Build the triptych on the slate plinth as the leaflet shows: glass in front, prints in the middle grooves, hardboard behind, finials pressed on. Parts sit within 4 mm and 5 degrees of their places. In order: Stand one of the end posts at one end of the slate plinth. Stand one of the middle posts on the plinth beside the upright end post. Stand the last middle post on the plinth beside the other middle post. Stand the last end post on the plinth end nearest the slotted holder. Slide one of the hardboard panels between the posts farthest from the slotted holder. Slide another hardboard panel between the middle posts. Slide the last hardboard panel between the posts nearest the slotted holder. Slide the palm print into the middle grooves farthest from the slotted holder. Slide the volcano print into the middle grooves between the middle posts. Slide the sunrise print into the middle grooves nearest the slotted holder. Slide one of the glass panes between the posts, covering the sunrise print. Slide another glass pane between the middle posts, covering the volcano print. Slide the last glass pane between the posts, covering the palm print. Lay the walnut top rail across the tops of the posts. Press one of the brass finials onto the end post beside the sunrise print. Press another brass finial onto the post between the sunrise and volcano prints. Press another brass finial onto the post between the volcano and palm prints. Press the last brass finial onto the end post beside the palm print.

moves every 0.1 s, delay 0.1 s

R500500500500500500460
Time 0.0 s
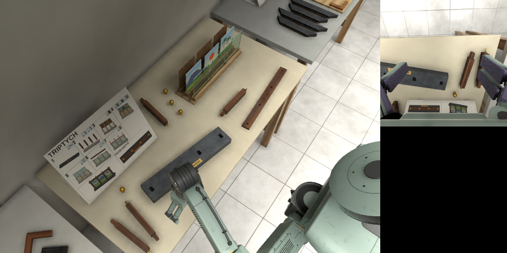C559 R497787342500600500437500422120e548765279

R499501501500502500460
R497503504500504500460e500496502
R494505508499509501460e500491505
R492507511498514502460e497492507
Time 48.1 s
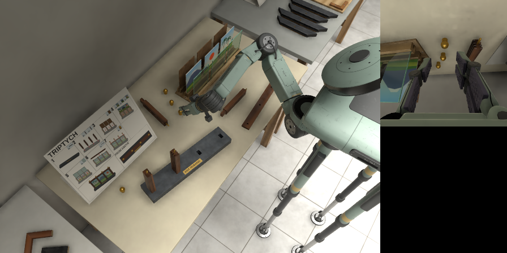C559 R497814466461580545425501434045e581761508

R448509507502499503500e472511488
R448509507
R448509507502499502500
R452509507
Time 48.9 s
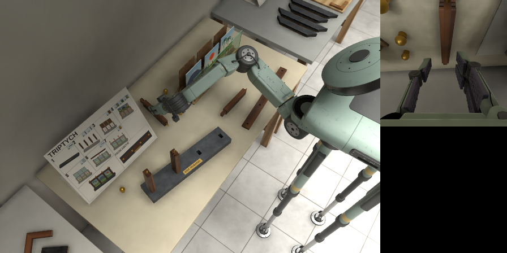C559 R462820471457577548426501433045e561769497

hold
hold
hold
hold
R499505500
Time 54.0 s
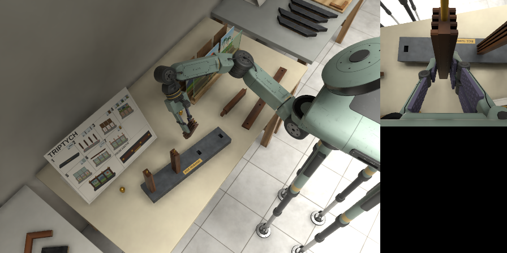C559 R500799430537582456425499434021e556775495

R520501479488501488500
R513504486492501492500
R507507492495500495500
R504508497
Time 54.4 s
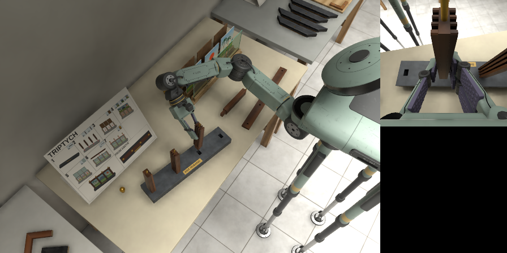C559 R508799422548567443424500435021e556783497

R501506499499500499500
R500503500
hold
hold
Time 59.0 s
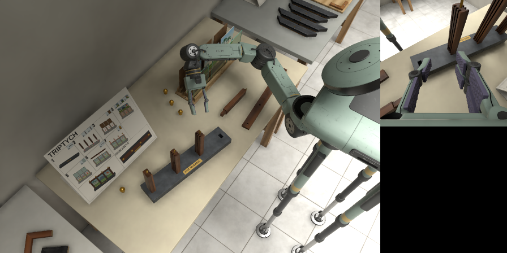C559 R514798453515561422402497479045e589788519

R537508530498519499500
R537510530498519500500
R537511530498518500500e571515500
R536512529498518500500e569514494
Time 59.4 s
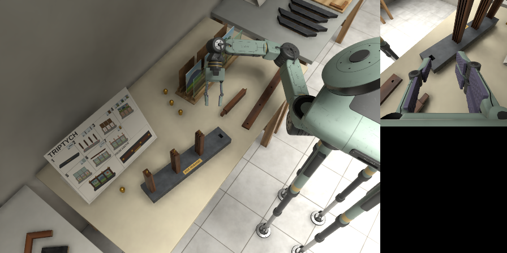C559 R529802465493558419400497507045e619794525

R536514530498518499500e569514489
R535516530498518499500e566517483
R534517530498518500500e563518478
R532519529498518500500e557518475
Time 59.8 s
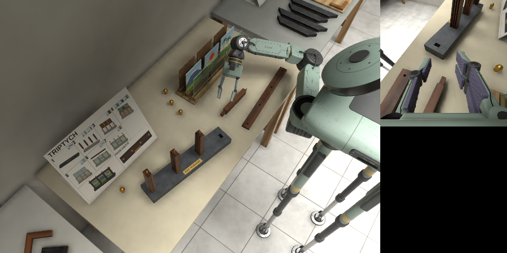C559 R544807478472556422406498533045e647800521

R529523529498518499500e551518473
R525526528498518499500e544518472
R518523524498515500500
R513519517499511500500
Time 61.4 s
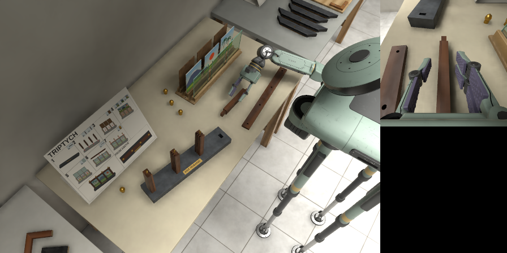C559 R558829493445553435424500565045e675816504

R498511498
hold
R500502500
hold
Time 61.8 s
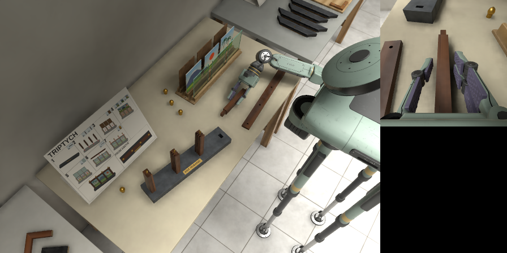C559 R557834492445553436424500565035e675818503

R500500500500500500480
R500500500
hold
hold
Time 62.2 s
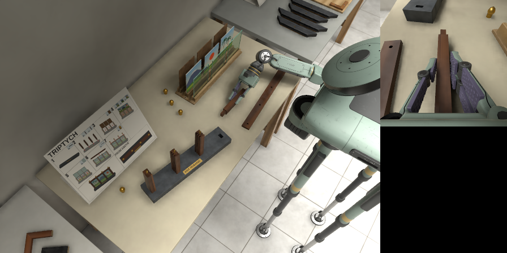C559 R557834492445553436424500565021e675818503

hold
hold
hold
hold
R500494500
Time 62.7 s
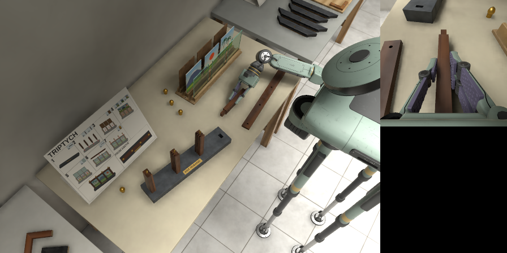C559 R557834492444553436424500565021e675818503

R499488499499500499500
R497481494498500497500
R494478489496501493500e493475511
R490479482494502488500
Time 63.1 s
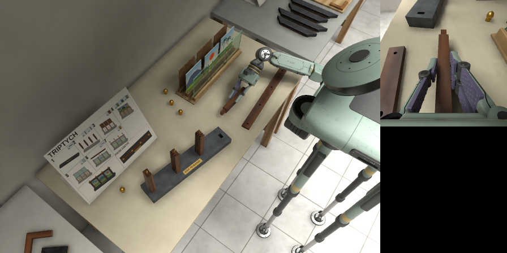C559 R556828491446554435424503565021e674815504

R488483478493503484500
R487486477492503483500
R488487478493503483500
R489487480493504482500
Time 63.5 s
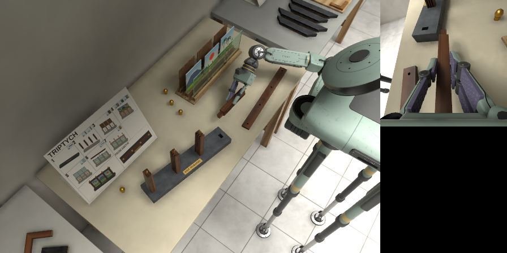C559 R551821482456558431430526567021e668801511

R490488481494504481500
R490488484495505481500
R491488485496505482500
R492488487496505482500
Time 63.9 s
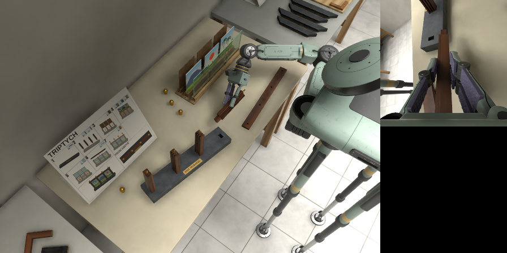C559 R547817475468563429445548568021e658788516

R493489487496505481500
R494490489497506481500e476464499
R495490490499506481500e477465497
R495489490500506481500e476472498
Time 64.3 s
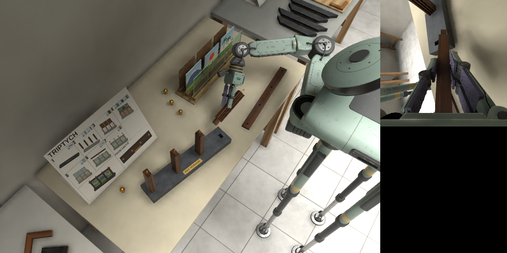C559 R544812470480567428465564569021e648774517

R495489490500506481500e476488503
R496491492501507481500e476497505
R496491492501507481500e476503507
R496491492502507482500e475504506
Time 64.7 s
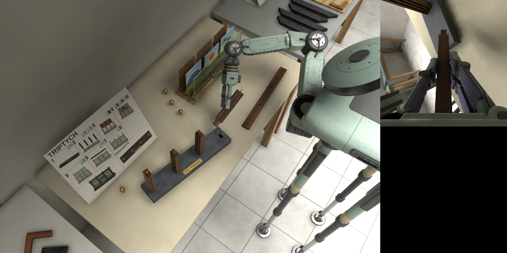C559 R543808466492571430490569571021e638767517

R496492491503507482500e475502505
R496493492504508482500e475495501
R496492491505508482500e475496501
R497493491506508482500e474500502
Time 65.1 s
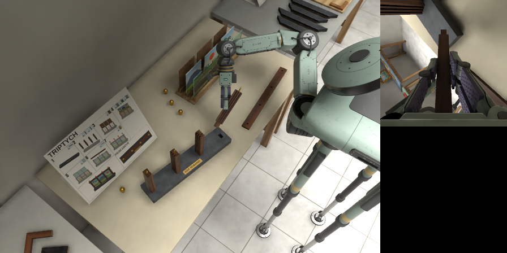C559 R541805463504575433515565574021e628767519

R497493490506508483500e473505503
R496494490507509483500e475499500
R496495489507509484500e475495497
R496495488508509484500e475492496
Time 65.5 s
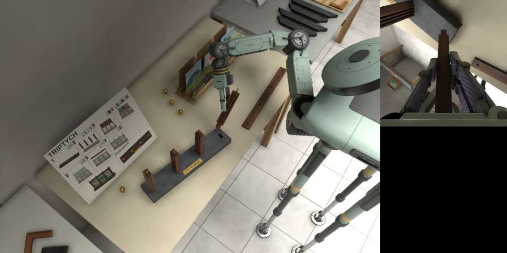C559 R540802459515578439539552576021e618767520

R495495487509510485500e474495496
R495496486510510486500e473497496
R495496484510510486500e472499495
R494497482511510487500e471495492
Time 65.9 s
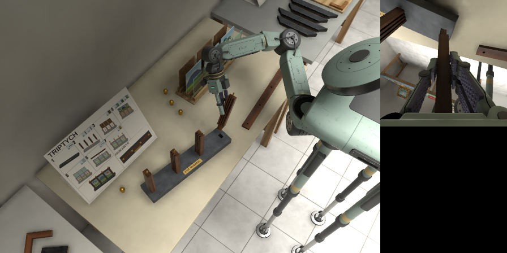C559 R538800453524581447558531575021e607765518

R493498481511510487500e470495491
R493499481511510488500e471497491
R494500482510510490500e473499492
R495504486508507493500e481499493
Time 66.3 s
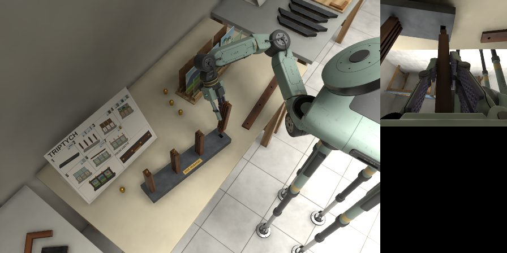C559 R535800446532584456572508569021e595763514

R497507491505504496500
R499508496502502498500
R500506499
hold
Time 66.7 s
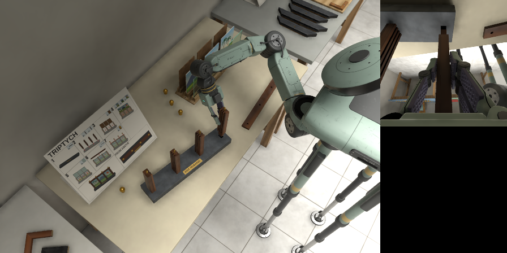C559 R534802442534585460576500565021e590763512

hold
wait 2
R500502501
R500504501
R500506501
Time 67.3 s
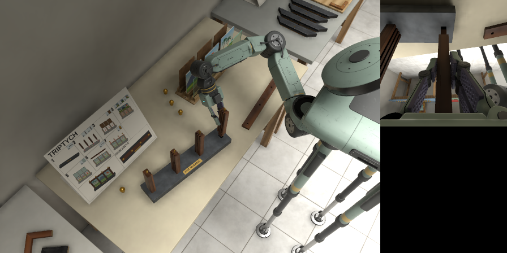C559 R534803442534585459576500565021e590763513

R500506500
R500506500
R500506500
R500506500
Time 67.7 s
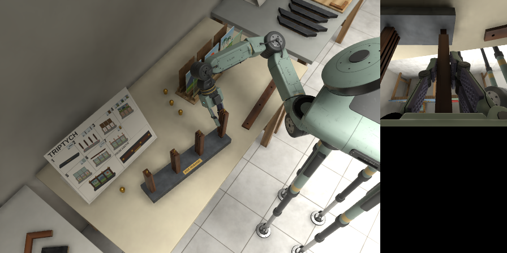C559 R534805442534585459576500565021e590764513

R500506500
R500505500
R500505500
R500506500
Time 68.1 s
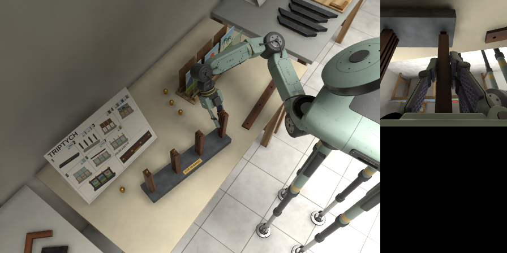C559 R534808442534585459576500565021e590765514

R500506500
R500505500
R500505500
R500506500
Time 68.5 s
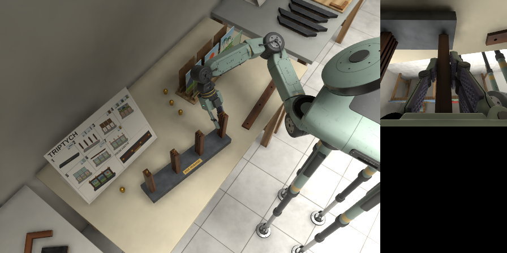C559 R534810442534585459576500565021e590766514

R500506500
hold
hold
R500501500500500500518
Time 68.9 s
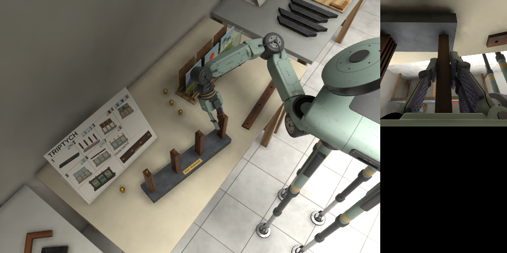C559 R534812442534585459576500565021e590767514

hold
hold
hold
hold
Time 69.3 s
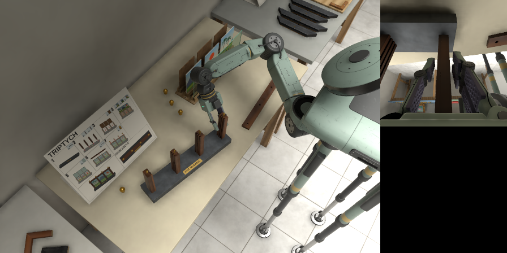C559 R534812442534585459576500565036e590767514

hold
R499499501
R496496505
R492491510
R487485518500499501500
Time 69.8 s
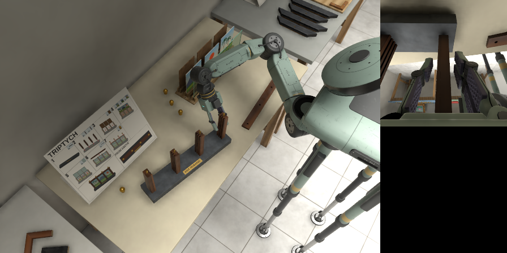C559 R533812443534585459576500565039e590767514

R484481525500497503480
R488483527500493507500
R494486527500489511500
R498487528500487514500
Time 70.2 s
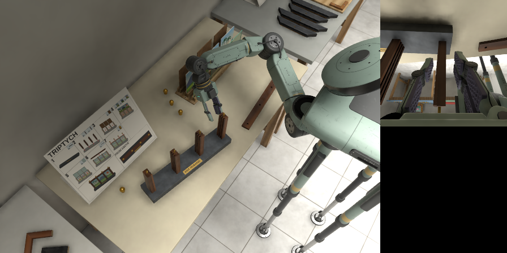C559 R528805452532586460573504568036e589766514

R499488527500486514500
R499489526500486514500
R499489526500486514500
R500489526500486514500
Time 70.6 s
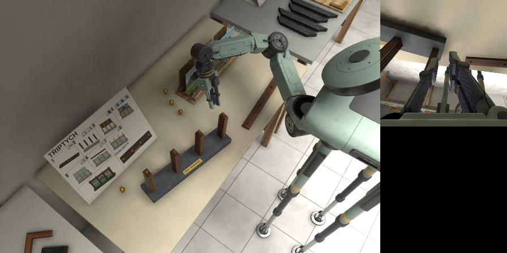C559 R527800463522591465557517581019e595768516

R500490524500487513500
R500493519500490509500
R500495513500494506500e509499502
R499498506500497503500e507495500
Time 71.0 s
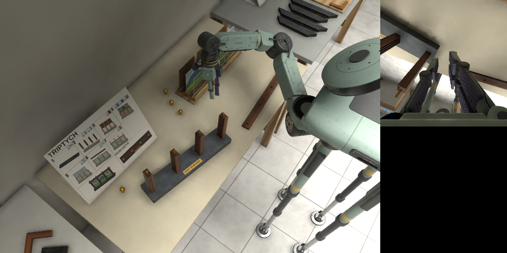C559 R527796473511594468537526589019e600771519

hold
R500500500
hold
hold
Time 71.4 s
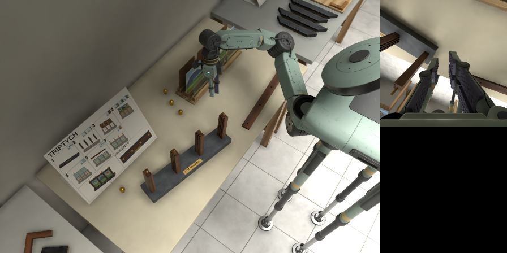C559 R527795475509594468534527590019e602770519

B501497500
B503491500
B506483500
B508476500
B510470500
